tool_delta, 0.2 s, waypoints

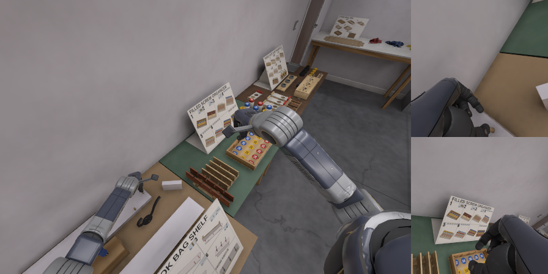R 112 422 438, -6 97 26, -19 -26 95, 9, tips 15 30 125, 15 64 125, 6 44 74, -10 40 66, -21 40 59. L -320 796 436, 0 100 0, 37 0 -93, 9, tips 14 -30 124, 16 -64 125, 6 -44 74, -10 -41 66, -21 -39 59. Base. Camera 1708, 0 71 70, 100 0 0

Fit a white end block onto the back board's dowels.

R500502502500500500501t500500500i500499500m500500500r500500500l500500500 L499501514500500500501t502500500i500500500m500500500r500500499l499500500 B500500500
